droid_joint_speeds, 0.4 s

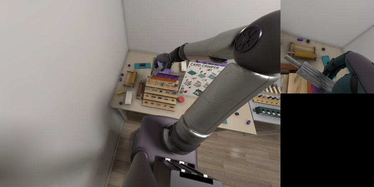R joints 11 22 16 113 49 32 -96, 483 127 303, 0 0 -100, 51 86 0, 21, tips 15 27 124, 23 64 125, 7 63 125, -10 43 56, -22 42 51. Torso joints 868. Base. Camera 2 166 881, 42 8 -90, 19 -98 0

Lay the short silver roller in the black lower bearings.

[0.44, -0.23, -0.21, 0.21, 0.10, 0.15, -0.19, 0.93, 0.000, 0.000, 0.000, 0.000, 0.000, 0.000, 0.000, 0.000, 0.000, 0.000, 0.000, 0.000, 0.000, 0.000, 0.000, 0.000, 0.000, 0.000, 0.000]
